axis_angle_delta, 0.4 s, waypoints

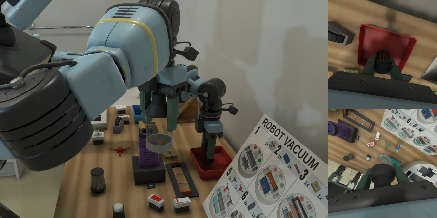R 494 -175 1080, 1 0 -100, 73 -69 1, 57. L 668 115 838, 0 0 -100, 13 -99 0, 38. Base. Camera 464 -790 1351, 6 93 -37, 100 -6 0

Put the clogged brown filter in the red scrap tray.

right position: 0.0 0.0 0.0; rotation: 0.00 0.10 0.99 0.9; gripper: 4.8
left position: 0.0 0.0 -1.4; rotation: -0.11 -0.98 -0.16 0.2; gripper: 0.0
base: 0.0 0.0 0.0
